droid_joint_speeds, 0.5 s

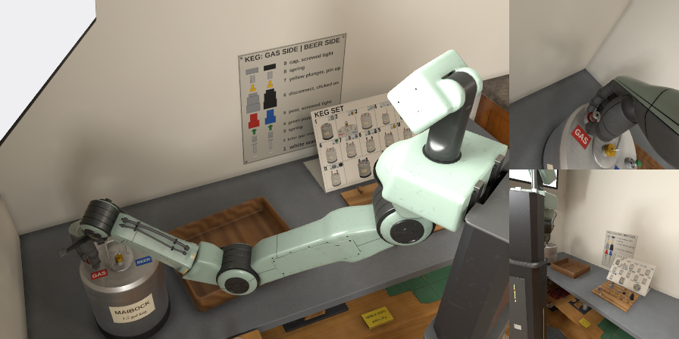R joints -36 55 69 -27 -97 40, 732 382 1027, -1 1 -100, 97 -23 -1, 18, tips 18 36 148, 31 74 150, 8 73 149, -13 51 68. Torso joints 590. Base. Camera -234 819 2115, 51 -58 -64, -76 -64 -3

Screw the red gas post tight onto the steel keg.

[-0.09, 0.33, -0.73, -0.33, -0.21, 1.06, 0.97, 0.000, 0.000, 0.000, 0.000, 0.000, 0.000, 0.000, 0.000, 0.000, 0.000, 0.000, 0.000, 0.000, 0.000, 0.000, 0.000]
